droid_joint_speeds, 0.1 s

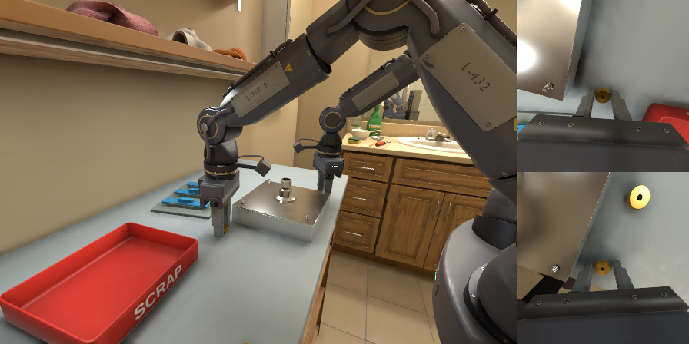R joints -35 48 -17 90 -8 51 -20, 482 -31 16, -1 0 -100, 74 -68 0, 36. L joints -13 46 -35 79 6 56 15, 553 297 16, 1 0 -100, -50 87 0, 30. Torso joints 462. Base. Camera 185 593 301, 63 -71 -31, -74 -68 3

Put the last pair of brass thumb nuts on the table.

[0.00, 0.00, 0.00, 0.00, 0.00, 0.00, 0.00, 0.67, 0.00, 0.00, 0.00, 0.00, 0.00, 0.00, 0.00, 0.68, 0.000, 0.000, 0.000, 0.00]
